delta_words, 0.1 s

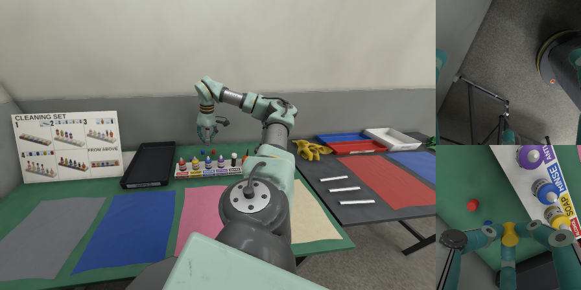R -48 386 572, -2 100 0, -82 -2 -58, 13, tips 0 -14 146, 14 8 146, -12 7 146. L -586 282 -217, 0 100 0, 36 0 93, 142, tips 0 82 147, 71 -41 147, -71 -41 147. Base. Head -69 35. Camera 520, 0 58 81, 100 0 0

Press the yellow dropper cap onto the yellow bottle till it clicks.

R left 33 up 2 near 40 tipaway 0 close 13t500518490i477486485m524490485 L right 0 tipaway 0 B500500500 E500500
